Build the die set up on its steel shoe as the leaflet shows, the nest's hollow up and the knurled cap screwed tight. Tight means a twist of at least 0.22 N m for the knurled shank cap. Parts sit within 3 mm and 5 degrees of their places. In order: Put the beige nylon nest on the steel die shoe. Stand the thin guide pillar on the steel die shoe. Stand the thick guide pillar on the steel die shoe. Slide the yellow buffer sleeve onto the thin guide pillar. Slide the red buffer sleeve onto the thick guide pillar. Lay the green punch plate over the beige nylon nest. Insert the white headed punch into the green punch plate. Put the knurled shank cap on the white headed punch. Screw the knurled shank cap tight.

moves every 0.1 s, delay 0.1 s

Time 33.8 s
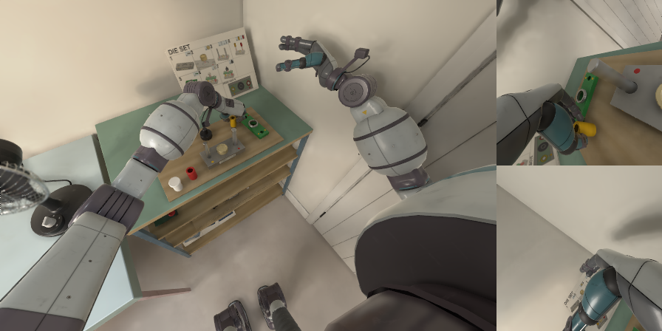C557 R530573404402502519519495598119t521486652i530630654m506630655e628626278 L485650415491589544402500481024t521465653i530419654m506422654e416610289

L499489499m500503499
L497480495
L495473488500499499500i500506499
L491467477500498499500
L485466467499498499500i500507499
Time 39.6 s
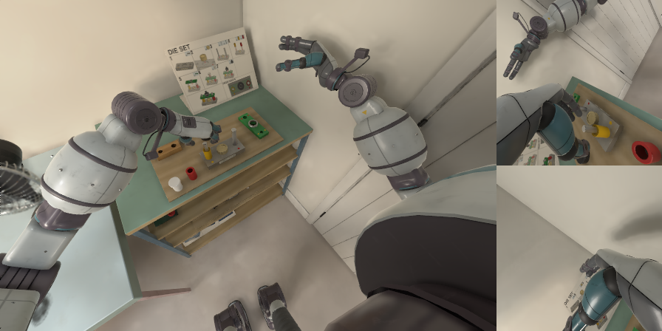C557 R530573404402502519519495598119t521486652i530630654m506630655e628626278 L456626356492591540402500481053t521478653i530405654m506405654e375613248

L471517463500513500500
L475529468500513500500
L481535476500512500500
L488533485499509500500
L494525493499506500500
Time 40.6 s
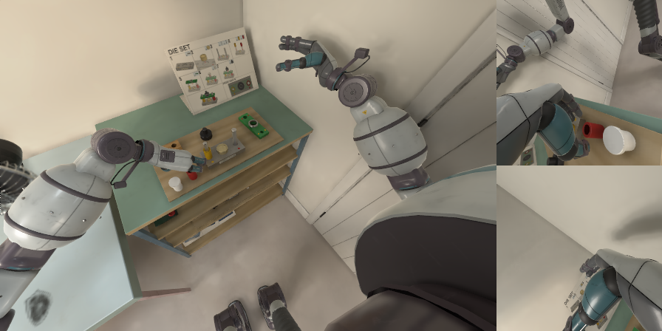C557 R530573404402502519519495598119t521486652i530630654m506630655e628626278 L447643343502591541400500503053t521478653i530405654m506405654e367613229

L499510500t500494500i499503500m500504500
L500514500i499504500
L500515500t500495500i500504500m500505500
L500514500t500496500i500504500m500504500
L500510500t500497500i500504500m500504500
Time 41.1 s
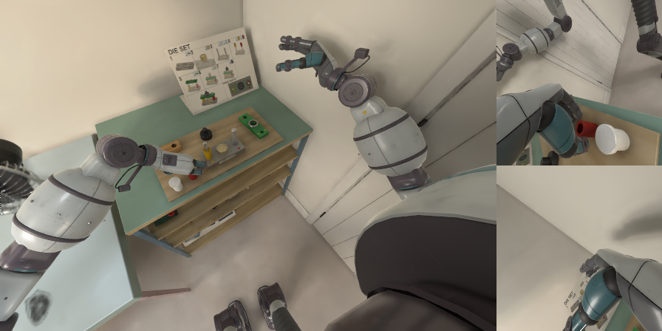C557 R530573404402502519519495598119t521486652i530630654m506630655e628626278 L446650343502591541400500503040t521471653i530411654m506411654e368615228

Lt500497500i500504500m500504500
Lt500496500i500504500m500504500
L500500500i500504500m500504500
Lt500496500i500504500m500504500
Lt500496500i500504500m500504500
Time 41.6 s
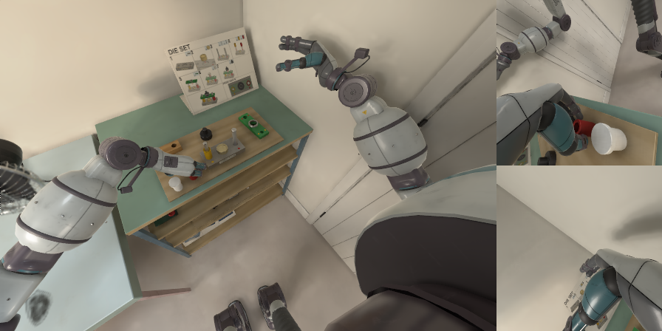C557 R530573404402502519519495598119t521486652i530630654m506630655e628626278 L446651343502591541400500503030t521467653i530416654m506418654e369615227

Lt500501500i500499500m500504500
Lm500504500
Lt500498500i500501500m500499500
Lt501492499i500504500m500500499
Lt501489498i500506499m500501499
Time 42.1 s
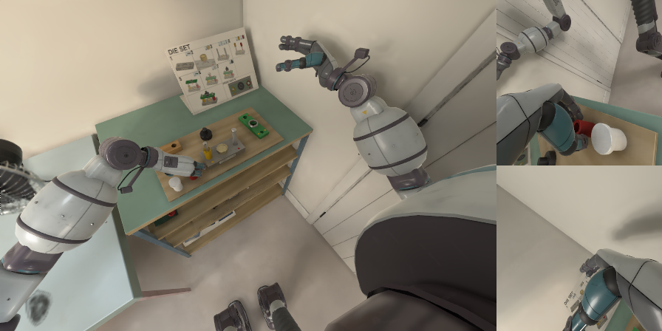C557 R530573404402502519519495598119t521486652i530630654m506630655e628626278 L446651343502591541400500503028t521466653i530416655m506419654e369615227

L500499500t500492498i500505499
L501495500t500492498i500506498m500503499
L501489500t501491498i500507498
L501479501499499500500
L502470502499498500500t501490498
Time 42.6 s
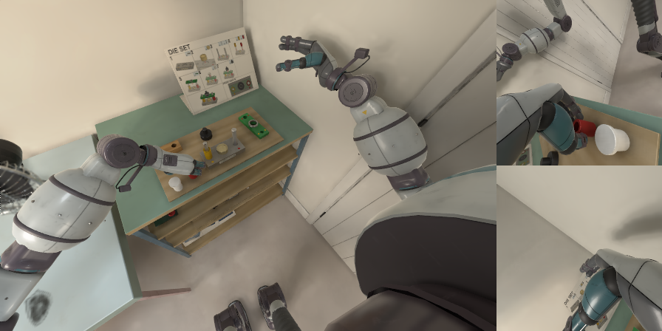C557 R530573404402502519519495598119t521486652i530630654m506630655e628626278 L447644343501591540400500502027t521465653i530417654m506420654e368614229

L505460505499497500500
L510454509499497500500
L516454515499497500500i499507498
L522459521499497499500t501489497m500503499
L529466527499497499500i500508498
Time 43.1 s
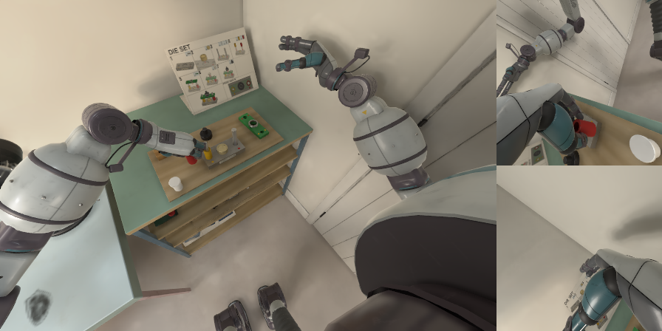C557 R530573404402502519519495598119t521486652i530630654m506630655e628626278 L453623349499592539400501497027t521465653i530416654m505420654e369609243

L533473530499497500500
L536482533500497500500
L538489535500497499500t501489497m501504499
L539497535500497499500t501487497i499510498
L539501535500496499500
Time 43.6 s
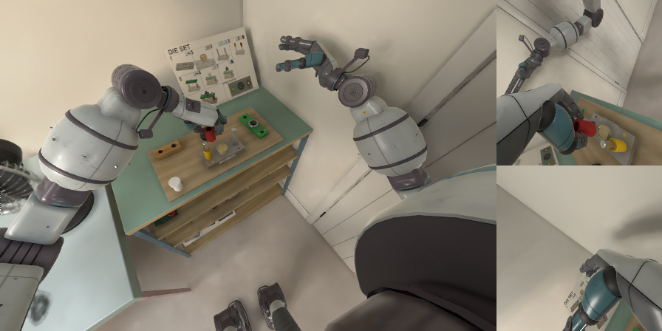C557 R530573404402502519519495598119t521486652i530630654m506630655e628626278 L473615366498593537400501492026t521464653i530417654m506420654e383607267

L537507534500496499500
L533509531500497500500
L524511522
L515509514501499499500
L507506506501499499500
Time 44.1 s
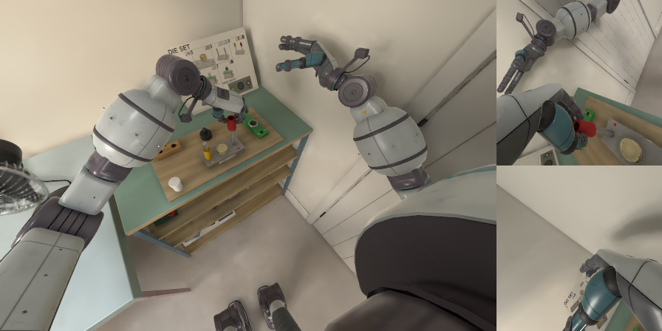C557 R530573404402502519519495598119t521486652i530630654m506630655e628626278 L488619380497593536401502487026t521465653i530417655m506420654e397607280

hold
hold
hold
L499503501501500500500
L498505501
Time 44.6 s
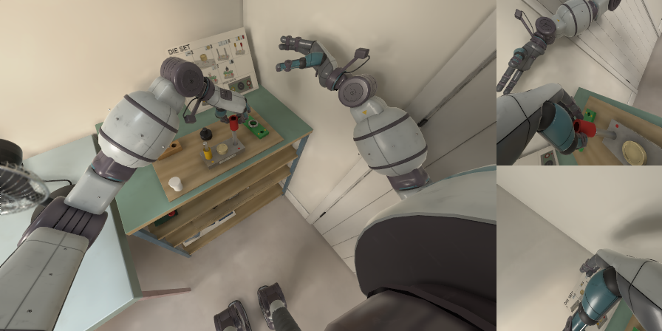C557 R530573404402502519519495598119t521486652i530630654m506630655e628626278 L488620381497593537401502487026t521465653i530417655m506420654e397608279

L498507500501500500500
L499507499
L500508499
L500508500
L500512500
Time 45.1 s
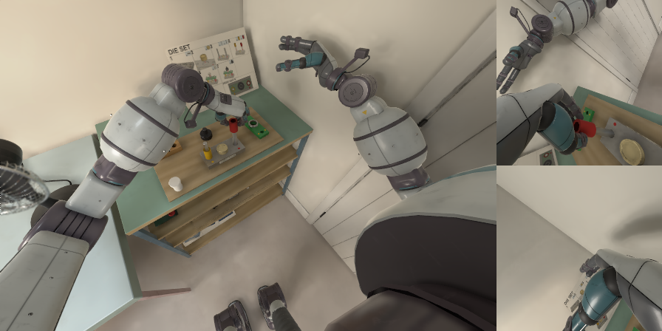C557 R530573404402502519519495598119t521486652i530630654m506630655e628626278 L488624381497593538401502487026t521465653i530417655m506420654e397610278

L500517500
L500522500
L500525500
L500527500
L500526500
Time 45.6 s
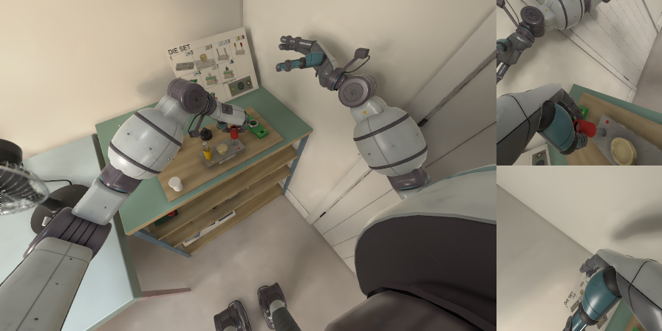C557 R530573404402502519519495598119t521486652i530630654m506630655e628626278 L488637381497593538401502487026t521465653i530417655m506420654e399614274

L500522500
L500519499
L500513500
L500509500
hold
